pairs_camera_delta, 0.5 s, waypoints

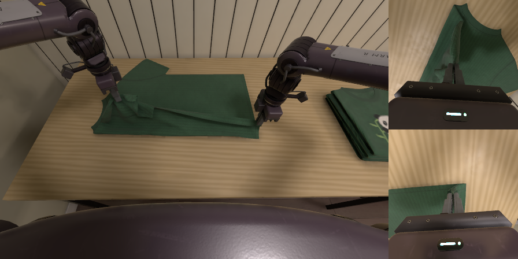R 258 -33 645, 0 53 85, 1 85 -53, 4. L -287 -121 609, 0 53 85, -40 -78 49, 4. Base. Head 0 58. Camera 603, 0 -53 -85

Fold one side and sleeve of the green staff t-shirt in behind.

R: position x=+1 y=+2 z=-11 rotation rx=+0.0 ry=+0.0 rz=+0.0 grip=-1 | L: position x=-1 y=+3 z=-25 rotation rx=+0.4 ry=+1.8 rz=+2.9 grip=-1 | base forward=+0 left=+0 turn_left=+0.0 | head pan=-0.1 tilt=-0.1
